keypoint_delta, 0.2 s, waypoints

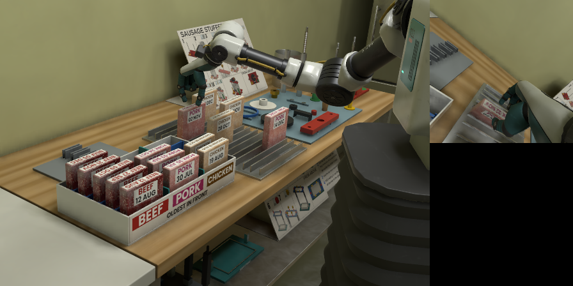R -38 491 1484, 0 100 0, -82 1 58, 19, tips 15 23 124, 15 70 126, 7 44 74, -10 40 66, -22 39 60. Base. Camera 638, 2 39 92, 100 -6 0

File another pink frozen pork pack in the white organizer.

R504500512495500504502500498t500500500i500501500m500500500l500500500 B500500500
